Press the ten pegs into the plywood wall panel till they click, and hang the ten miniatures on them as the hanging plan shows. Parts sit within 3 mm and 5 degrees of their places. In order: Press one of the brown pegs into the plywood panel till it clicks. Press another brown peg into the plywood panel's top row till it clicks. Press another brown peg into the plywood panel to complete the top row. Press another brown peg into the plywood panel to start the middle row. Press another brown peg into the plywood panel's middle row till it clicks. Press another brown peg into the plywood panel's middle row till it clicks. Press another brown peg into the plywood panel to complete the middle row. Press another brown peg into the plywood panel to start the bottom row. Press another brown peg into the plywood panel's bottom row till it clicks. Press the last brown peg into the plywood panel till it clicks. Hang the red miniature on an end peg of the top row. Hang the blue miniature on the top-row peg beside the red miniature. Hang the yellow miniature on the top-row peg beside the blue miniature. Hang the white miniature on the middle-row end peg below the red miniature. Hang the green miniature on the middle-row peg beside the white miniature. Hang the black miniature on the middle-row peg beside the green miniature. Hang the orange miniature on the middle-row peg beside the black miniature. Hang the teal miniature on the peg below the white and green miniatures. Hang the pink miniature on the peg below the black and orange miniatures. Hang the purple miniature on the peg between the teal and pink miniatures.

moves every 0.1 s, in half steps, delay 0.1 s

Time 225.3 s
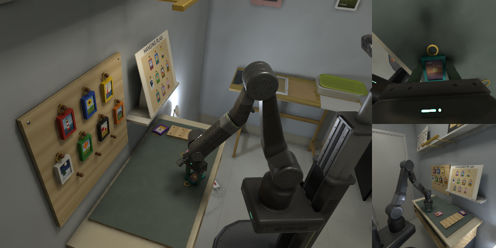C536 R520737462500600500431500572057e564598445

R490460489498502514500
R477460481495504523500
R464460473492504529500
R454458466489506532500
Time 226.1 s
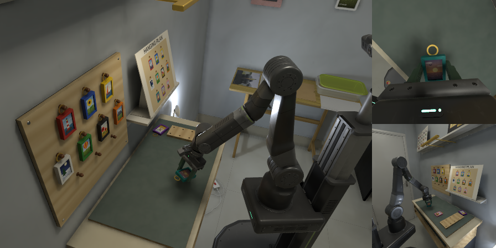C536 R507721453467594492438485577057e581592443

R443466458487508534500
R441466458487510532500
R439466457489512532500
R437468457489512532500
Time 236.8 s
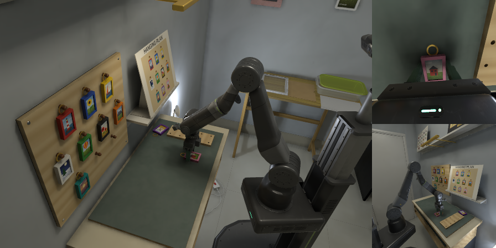C536 R517737501500600500532500595057e559603466

R493458491502498514500
R481456483505496521500
R470454476506496529500
R461454469507496533500
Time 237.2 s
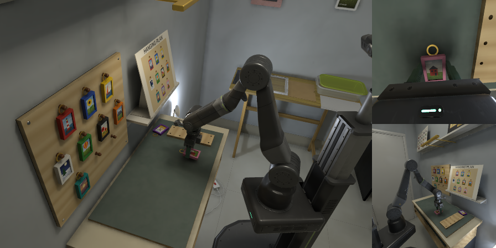C536 R515729499491600502530501595057e567599462

R456456466505494536500
R454460466505494536500
R453462467505494536500
R453462467507494535500
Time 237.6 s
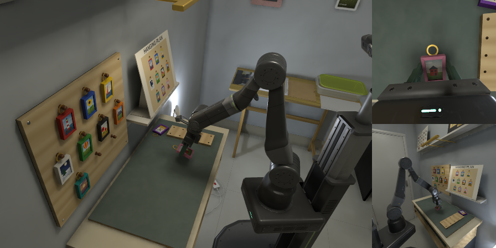C536 R505720493466594506526503596057e576594456

R452462465507494535500
R450464465507496535500
R448464463507496535500
R448464461507496535500
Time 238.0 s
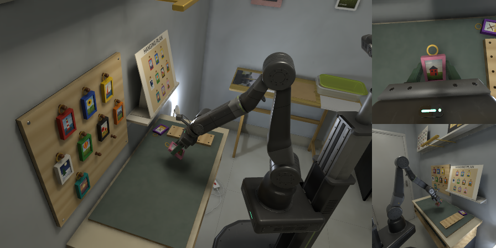C536 R495712485443582509521504598057e580592452

R446464462508498537500
R444464462508498537500
R441464460509500535500
R439464457509500535500
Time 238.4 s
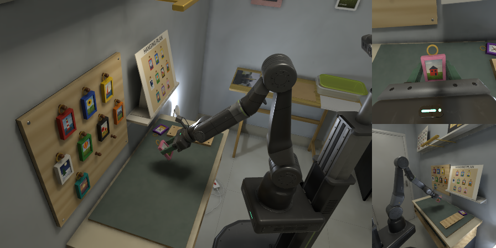C536 R483705478423563512519504598057e578593449

R437464459509502535500
R435464459509502535500
R435464461511504535500
R434466461511506535500
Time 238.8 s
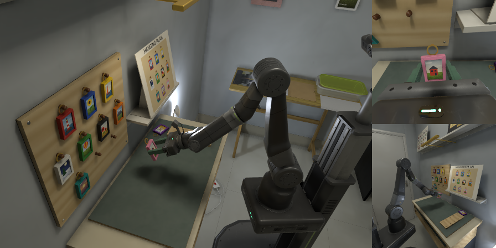C536 R469698469410541517519501598057e571595445

R432468464509508533500
R430468466509508533500
R433472472509508531500
R440476479506508527500
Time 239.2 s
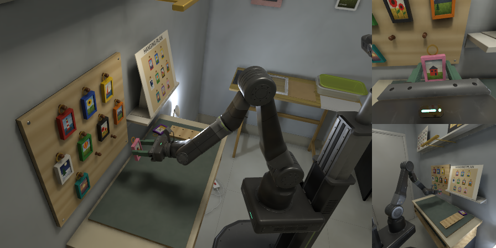C536 R454691462404517524525499597057e559601439

R452484489503508520500
R464490499502506514500
R474494504
R484496504
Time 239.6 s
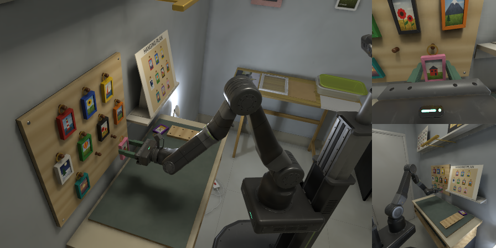C536 R443688459405501530530501595057e549608435

R496498503500500502500
hold
hold
hold
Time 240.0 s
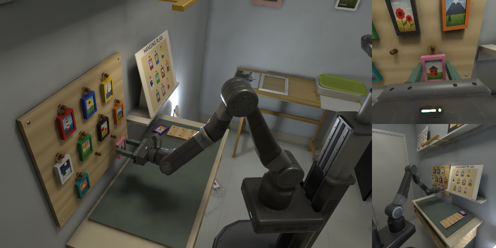C536 R441687460405499530530501595057e547609435

hold
hold
R502498502
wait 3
R489500506500502500500
R477500510500502498500
R473500510
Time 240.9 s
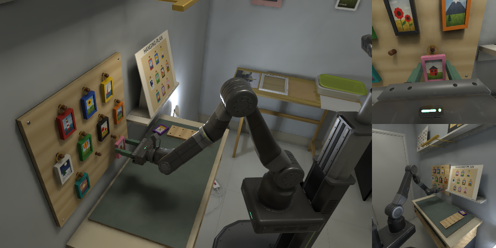C536 R439687460405500531531501595057e547609436

R477498510
R485500506
R492502503
R498504500
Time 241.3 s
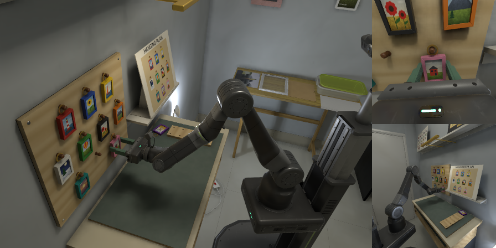C536 R434688462405500531531501595057e544611437

R500506500
R502506500
R504502499500500500517
hold
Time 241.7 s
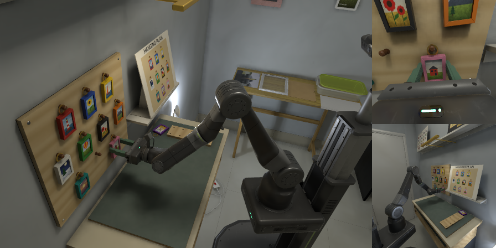C536 R434689462405500531531500595057e543612436

hold
hold
hold
hold
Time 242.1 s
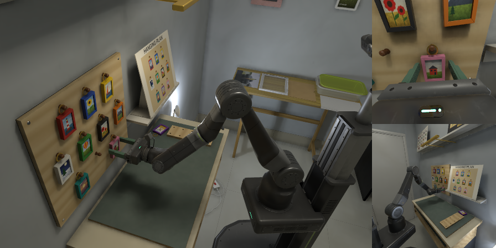C536 R434689462405500531531501595074e543612436

hold
hold
R519500495500500500521
R538500494
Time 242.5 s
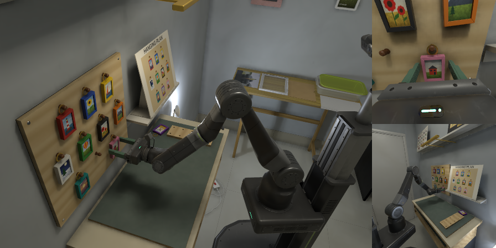C536 R434689462405500531531501595074e543612436

R554504510499498490500
R562512537495496481500
R565522567492498475500
R559528584490500471500
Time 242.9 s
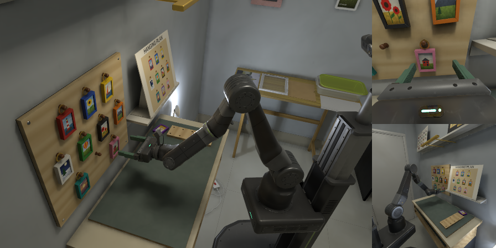C536 R446691466405510529529500596095e550607438

R554532593487502470500
R553532597485502470500
R551532597485504470500
R549532600485506470500
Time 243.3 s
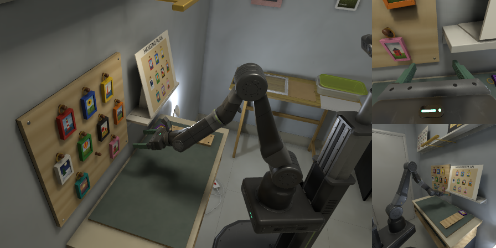C536 R457698486410533528531502595095e558602449

R545534598485508468500
R543536601485508468500
R541536599485510468500
R543538601487510468500
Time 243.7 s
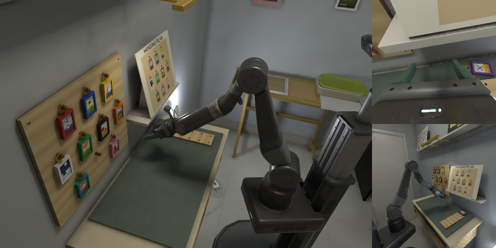C536 R466706508422556527536505593095e562601458

R542538603487512470500
R542542605487514470500
R540546601489514467500
R535546598489514469500
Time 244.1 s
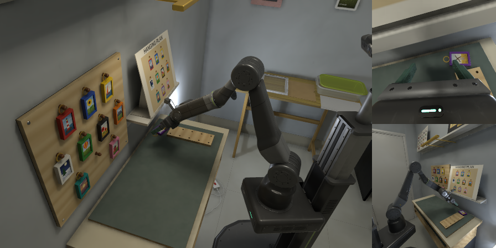C536 R475715529439575527546505589095e560604469

R529544587492512475500
R523544571493510479500
R513540549495508482500
R504536530496506488500
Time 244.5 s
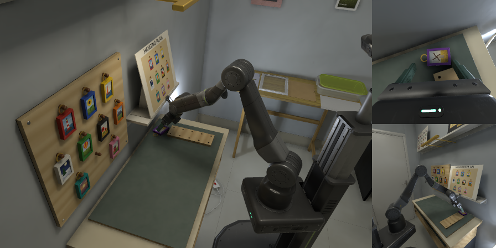C536 R480725547457586526553501585095e554611481

R500526514499502494500
R501514504
R500504500
R502500498
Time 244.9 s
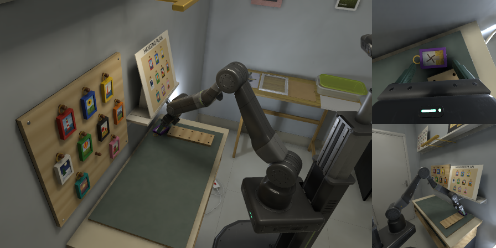C536 R480730550461588526554500584095e550616485

hold
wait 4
R501498496
hold
hold
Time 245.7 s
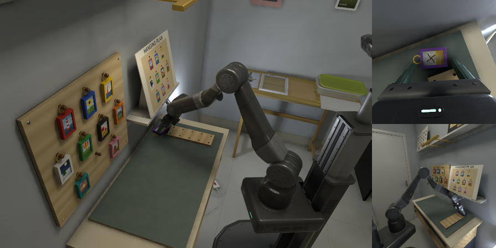C536 R480730550461588526554500584095e550616485

hold
R496512501
R492526503
R492524503
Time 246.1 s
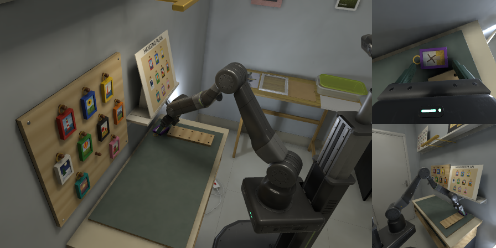C536 R479732550461588526554500584095e549617485

R496510501
R500502498
hold
hold
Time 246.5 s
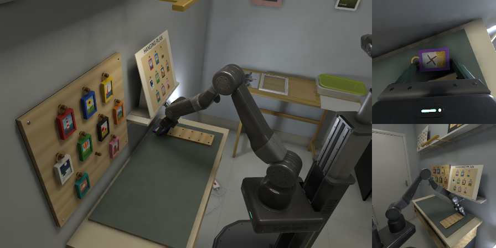C536 R478735550461588526554500584095e547619486

R502498500500500500460
R502498500500500500460
R502498500500500500460
R502498498
hold
R502498498500500500460
R502498498500500500490
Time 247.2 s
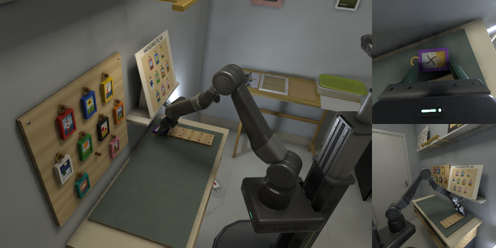C536 R478735551461588526554500584077e547619486

R502498498500500500490
R502498498500500502490
hold
hold
hold
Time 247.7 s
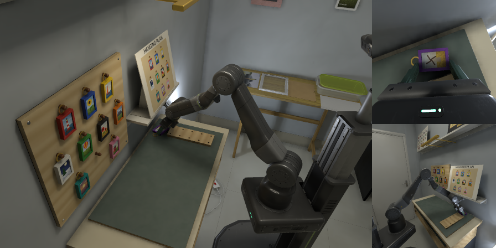C536 R478735550460588526554500584077e547619486

hold
R502482500
R504464497500498502500
R509444491503494506500
R515436480505488507500
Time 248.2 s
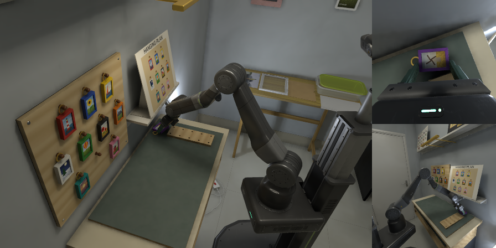C536 R478731550459588525554500584077e549617485

R530438459505482505500
R543450439505476503500
R553468425502472502500
R557488421502472500500
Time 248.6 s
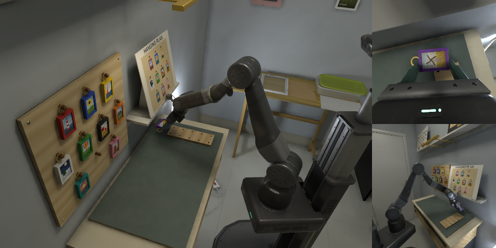C536 R485719541452585522541499591077e559607479

R558506418500472498500
R558518418499472496500
R557526421499474494500
R555534423499476494500
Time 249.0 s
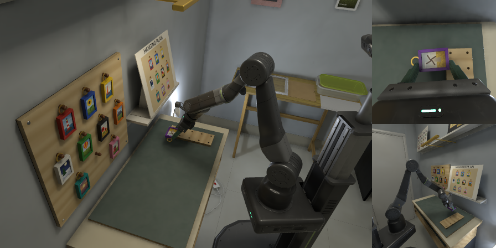C536 R497721524450586513521498598077e568600472

R548540432497478494500
R538544446497482494500
R524542468497488494500
R510538486
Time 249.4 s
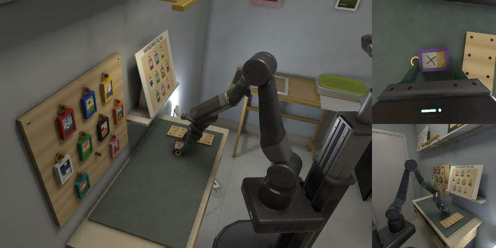C536 R506730511452588505507498600077e570599470

R503528495498498498500
R504516497
hold
R502500500
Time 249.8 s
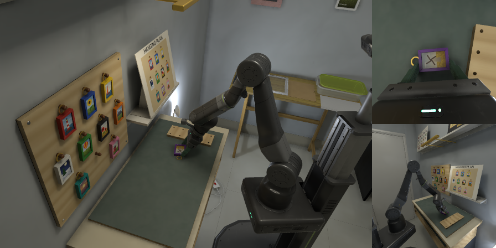C536 R507735510453588503505500600077e566602473

hold
hold
R502498498500500500518
hold
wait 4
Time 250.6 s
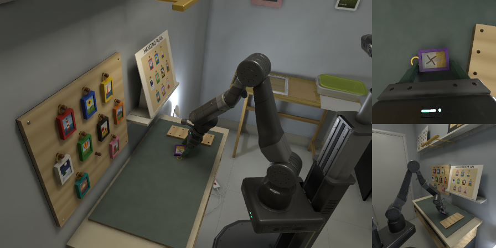C536 R507735510454589503505500600094e566602473

hold
hold
R500486498502498500482
R500476498502496500500
R502480498504488497500
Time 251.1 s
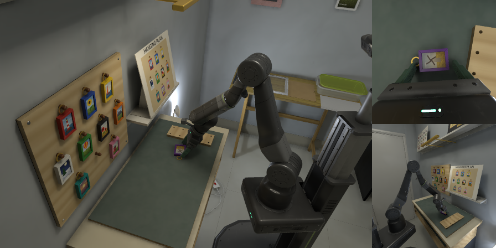C536 R507733510454589503504499600095e566601473

R502490498507478495500
R497494496509472493500
R497496496511468492500
R499496496511466492500
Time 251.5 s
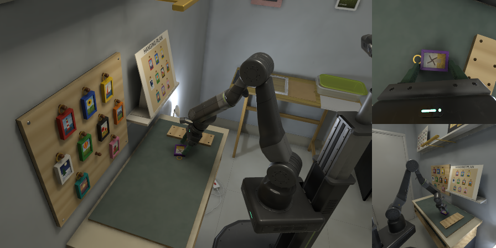C536 R507731510457590500487494599077e568600471

R499496496511466492500
R499496496509466493500
R497496496509466491500
R499496496511466490500
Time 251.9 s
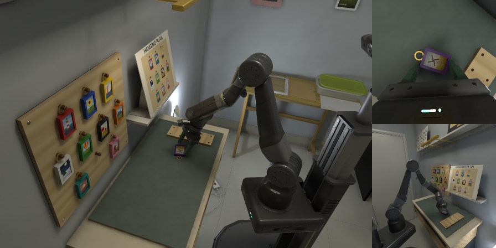C536 R506731509463593496462488592077e567601471

R499496496511466492500
R499496496509466493500
R497498496509466491500
R497498496509466491500
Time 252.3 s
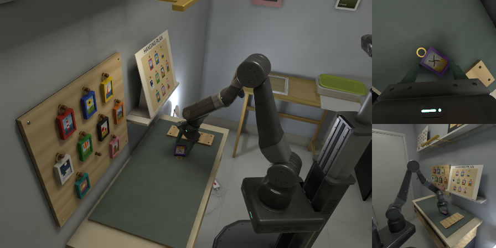C536 R506730509470595495439486578077e565601471

R499496496509468491500
R499496496509468491500
R499498496509466491500
R499498496509466491500
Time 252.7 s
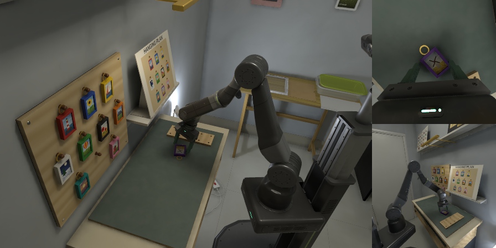C536 R505730508479598495421486560077e563602470

R499496496509466491500
R499496496508466489500
R497496496506466489500
R497498496506466489500
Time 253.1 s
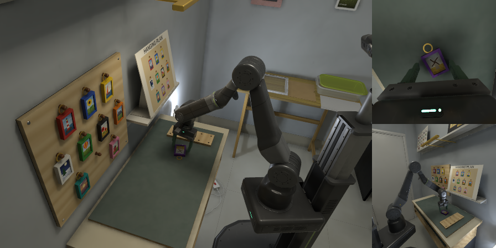C536 R505730508488599496408490537077e561603469

R499498496506468489500
R499498496506470489500
R499498496505474491500
R499502496505480493500
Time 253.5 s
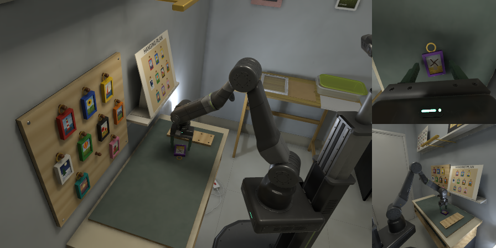C536 R504729507497600499401497514077e558605468

R500504498503486495500
R502508498
R502510500
R502506500500500500500
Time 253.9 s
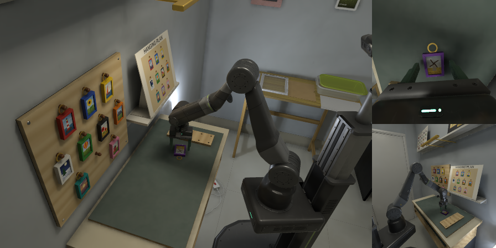C536 R504731507500600500400500505077e556606467

hold
hold
R502514498
R504528497
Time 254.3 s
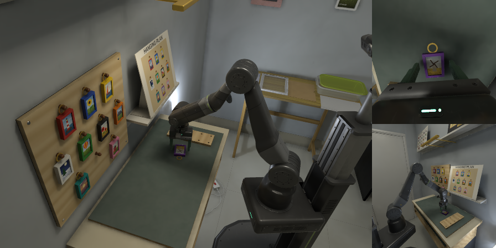C536 R504732507500600500400500505077e555606468

R504526497
R502512498
R502504498
hold
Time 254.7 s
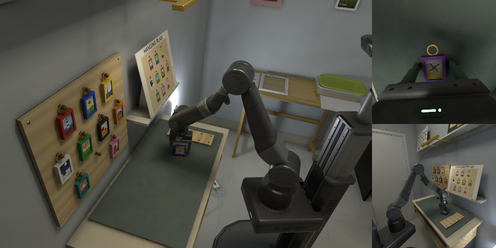C536 R504737507500600500400500505077e552608469

hold
R502498500500500500460
R502498500500500500460
R502498498500500500460
R502498498500500500460
